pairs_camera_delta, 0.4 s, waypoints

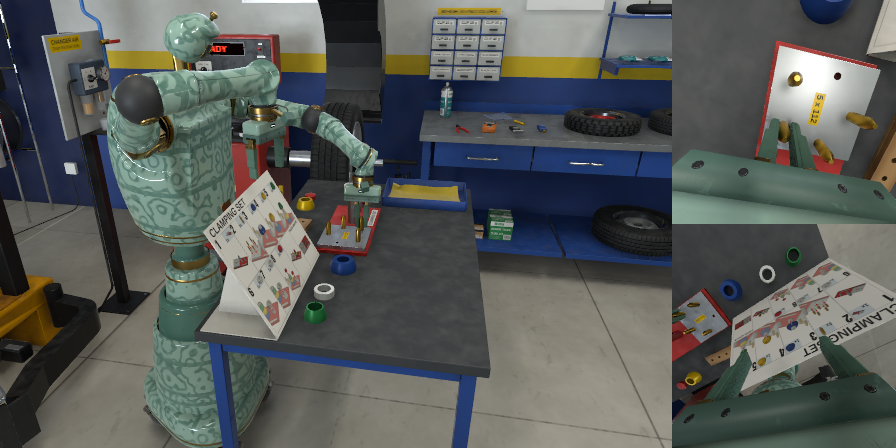R -169 -138 1230, 0 91 41, -48 36 -80, 95. L 81 -3 1602, -2 97 25, -98 -8 20, 15. Base. Camera 723, -1 -91 -41

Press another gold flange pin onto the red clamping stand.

R: position x=+0 y=+0 z=+0 rotation rx=+0.1 ry=-0.2 rz=+0.1 | L: position x=-1 y=+7 z=+2 rotation rx=-0.1 ry=+0.0 rz=+0.0 grip=-15 | base forward=+0 left=+0 turn_left=+0.0
